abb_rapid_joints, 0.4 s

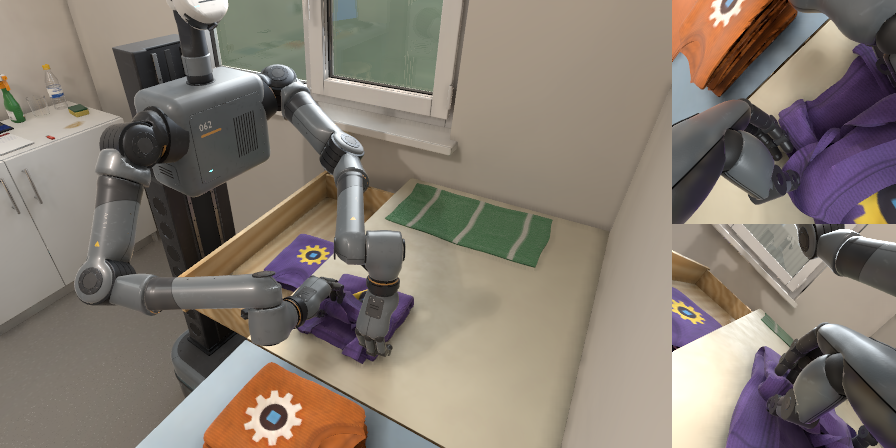R joints 15 42 -22 103 108 -67 -77, 479 -82 173, 4 53 -85, -11 85 52, 26, tips 17 26 124, 25 68 124, 6 68 124, -14 67 121. L joints 70 4 -60 50 63 -73 -32, 630 -82 171, 6 42 -91, -12 90 41, 23, tips 17 -28 123, 25 -67 124, 6 -67 124, -14 -66 121. Torso joints 603. Base. Camera 957 -645 911, -51 65 -57, 80 61 -2
T_ROB_R: MoveAbsJ [15.2,41.9,-22.4,103.0,107.6,-67.5,-76.6], vmax, fine, tool0;
T_ROB_R: g_MoveTo 25.5;
T_ROB_R: Set_thumb [17.0,25.9,123.6];
T_ROB_R: Set_index [25.4,67.9,124.4];
T_ROB_R: Set_middle [5.6,67.9,124.2];
T_ROB_R: Set_ring [-14.3,66.7,121.0];
T_ROB_L: MoveAbsJ [69.5,4.1,-60.0,49.7,63.4,-73.0,-31.6], vmax, fine, tool0;
T_ROB_L: g_MoveTo 22.7;
T_ROB_L: Set_thumb [16.8,-27.7,123.1];
T_ROB_L: Set_index [25.3,-66.6,124.0];
T_ROB_L: Set_middle [5.6,-67.1,124.3];
T_ROB_L: Set_ring [-14.3,-65.8,121.1];
Set_torso [603.0];
Set_base [0.0,0.0,0.0];

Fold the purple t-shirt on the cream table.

T_ROB_R: MoveAbsJ [15.6,43.4,-20.8,105.3,108.5,-68.2,-74.0], vmax, fine, tool0;
T_ROB_R: g_MoveTo 25.4;
T_ROB_R: Set_index [25.2,68.3,124.4];
T_ROB_R: Set_middle [5.6,67.9,125.2];
T_ROB_R: Set_ring [-14.0,67.4,121.0];
T_ROB_L: MoveAbsJ [70.9,4.8,-58.8,51.6,63.8,-75.4,-30.5], vmax, fine, tool0;
T_ROB_L: g_MoveTo 19.7;
T_ROB_L: Set_thumb [17.0,-33.2,123.0];
T_ROB_L: Set_index [25.4,-66.8,124.4];
T_ROB_L: Set_middle [5.6,-66.4,124.3];
T_ROB_L: Set_ring [-14.3,-63.3,121.1];
